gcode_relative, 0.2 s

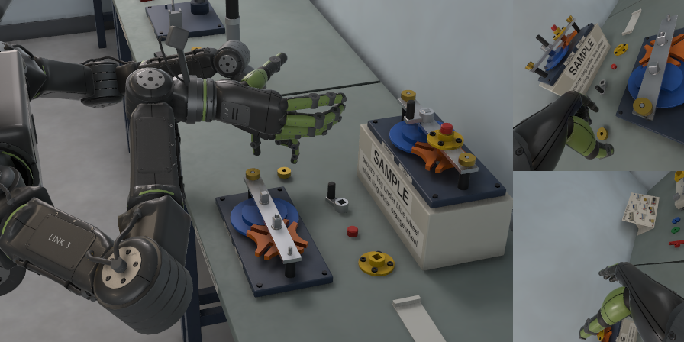R 489 -224 482, 90 44 4, 43 -88 -21, 96, tips 15 -12 123, 21 106 124, 4 106 125, -13 107 122, -28 104 102. L 576 230 76, -1 0 -100, -78 62 1, 46, tips 15 -4 125, 15 -88 125, 6 -44 74, -10 -40 66, -21 -39 59. Base. Camera 143 -1241 1027, 22 81 -54, 96 -26 -1

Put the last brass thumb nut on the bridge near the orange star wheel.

T2 G91 G1 X11.0 Y11.0 Z-18.7 A0.2 B-0.2 C6.4 S31.9
T2 M100 (thumb) 0.1 -10.2 0.7
T2 M100 (index) 0.3 9.1 0.6
